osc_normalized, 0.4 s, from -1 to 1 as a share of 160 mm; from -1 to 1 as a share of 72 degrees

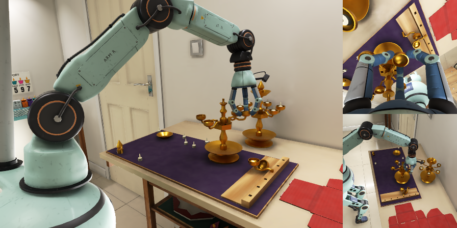R 518 -279 197, -8 -13 -99, -94 -30 12, 32, tips 0 -22 146, 21 12 146, -22 13 146. Base. Camera -299 -571 418, 76 60 -25, 60 -79 -6

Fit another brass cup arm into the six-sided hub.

[-0.026, -0.012, -0.026, 0.049, -0.053, -0.006, 0.76, 0.000, 0.000, 0.000, 0.000, 0.000, 0.000, 0.000, 0.000, 0.000, 0.000, 0.000, 0.000]
